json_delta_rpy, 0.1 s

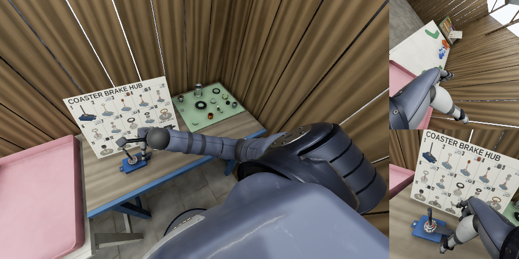R 490 -39 963, 11 36 -93, 96 -26 2, 72, tips 16 -12 123, 15 105 124, 6 43 74, -10 40 66, -21 39 60. L 476 444 1339, 100 1 7, -2 -92 40, 96, tips 15 12 123, 21 -106 124, 4 -106 125, -13 -107 122, -28 -104 102. Base. Head -36 55. Camera 108 -43 1518, 47 -34 -82, -59 -80 0

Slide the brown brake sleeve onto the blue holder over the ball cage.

{"right": {"position": {"x": -0.7, "y": -11.4, "z": -1.0}, "rotation": {"roll": 0.4, "pitch": -0.3, "yaw": -1.5}, "grip": 0.71, "thumb": {"thumb_x": -0.8, "thumb_y": 4.2, "thumb_z": 0.5}, "index": {"index_x": -1.1, "index_y": -3.9, "index_z": 0.9}}}
